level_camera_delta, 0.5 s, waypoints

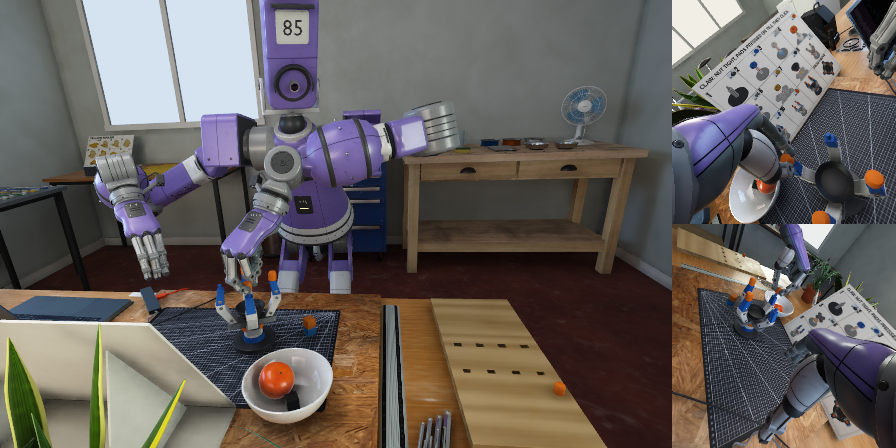R -408 308 711, -1 100 0, 63 1 -77, 96, tips 15 -12 123, 21 106 124, 4 106 125, -13 107 122. L -177 303 587, -4 100 6, 58 -3 81, 7, tips 14 -34 124, 24 -56 126, 6 -56 125, -10 -42 56. Base. Camera 479, -1 32 95, 100 4 0

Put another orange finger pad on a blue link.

R500500500t500500500i500500500m500500500r500500500 L500503500500500501493t502489496i498508497m501504498r500501501 B500500500
